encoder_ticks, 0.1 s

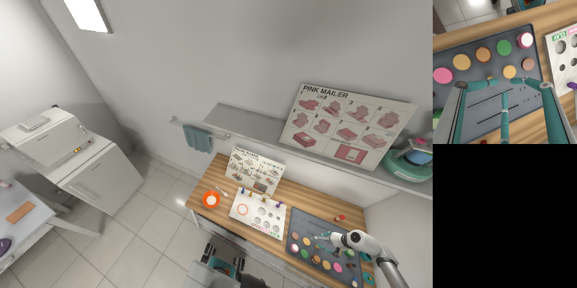R joints 22 86 -43 86 -80 64 137, 421 -510 82, 8 20 -98, 80 57 18, 31, tips 0 -22 200, 19 11 199, -19 11 199. Torso joints 439. Base. Camera 52 16 1163, 62 25 -74, 36 -93 -1
2293,3025,1559,3023,1138,2779,3609,31,0,-22,200,19,11,199,-19,11,199,439,0,0,2048

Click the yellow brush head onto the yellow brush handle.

2335,2998,1561,3040,970,2865,3663,31,0,-22,200,19,11,199,-19,11,199,439,0,0,2048
